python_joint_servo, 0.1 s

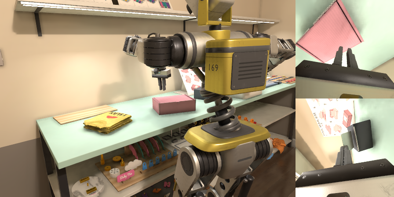R joints 80 77 -118 74 -131 -34 129, 552 -478 136, 92 34 -21, -20 -7 -98, 0. L joints 96 2 -108 58 104 -70 -3, 552 -25 139, 10 -11 -99, 83 55 2, 14. Torso joints 439. Base. Camera -575 496 387, 91 -34 -24, -36 -93 -4
right.servo_j([1.402, 1.340, -2.066, 1.291, -2.278, -0.592, 2.250])
right.gripper.move(0.000)
left.servo_j([1.677, 0.033, -1.888, 1.006, 1.823, -1.220, -0.056])
left.gripper.move(0.014)
torso.move(0.439)
base.move(0.000, 0.000, 0.000)

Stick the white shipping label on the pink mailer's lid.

right.servo_j([1.466, 1.378, -2.071, 1.332, -2.353, -0.552, 2.316])
left.servo_j([1.680, 0.036, -1.891, 0.988, 1.816, -1.216, -0.010])
